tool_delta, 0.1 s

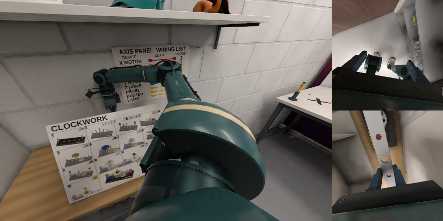R -275 376 504, 1 100 0, -37 0 93, 29. L -284 649 -115, -8 99 8, 18 -7 98, 110. Base. Head -72 34. Camera 1313, 0 57 82, 100 0 0

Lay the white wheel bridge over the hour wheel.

R557499502500501500471 L500500500 B500500500 E501500
